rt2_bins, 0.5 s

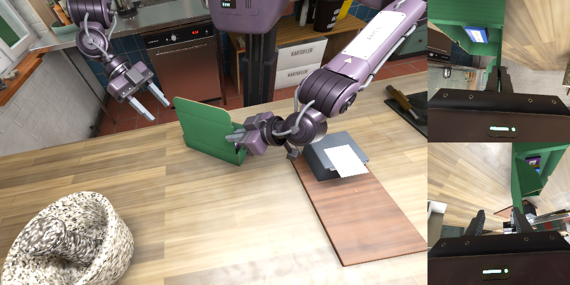R 615 -13 226, 1 64 -77, -100 2 0, 54. L 558 183 143, -1 -84 -54, 100 -1 0, 5. Base. Camera 874 377 566, -50 -41 -76, -51 85 -13

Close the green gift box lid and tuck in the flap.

0 125 190 137 76 130 127 129 128 129 128 128 128 128 255 128 128 128
